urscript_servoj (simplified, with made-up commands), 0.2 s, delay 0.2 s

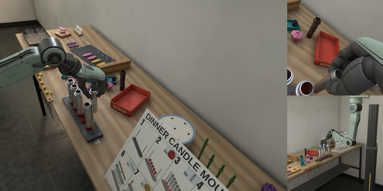R joints 32 2 109 5 -72 -8, 533 -239 154, 4 -1 -100, 91 -41 4, 18, tips 20 37 148, 31 74 149, 9 74 150, -13 52 67. Torso joints 832. Base. Camera 41 -715 689, 71 35 -61, 52 -85 11
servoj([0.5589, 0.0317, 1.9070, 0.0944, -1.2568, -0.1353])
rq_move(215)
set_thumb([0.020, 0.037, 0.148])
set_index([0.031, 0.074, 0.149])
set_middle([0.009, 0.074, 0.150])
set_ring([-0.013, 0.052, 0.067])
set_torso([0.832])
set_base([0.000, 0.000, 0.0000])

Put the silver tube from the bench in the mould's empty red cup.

servoj([0.5764, -0.0735, 2.0060, 0.1038, -1.2564, -0.1568])
rq_move(248)
set_thumb([0.021, 0.048, 0.145])
set_index([0.030, 0.068, 0.147])
set_middle([0.008, 0.068, 0.147])
set_base([0.000, 0.000, 0.0001])
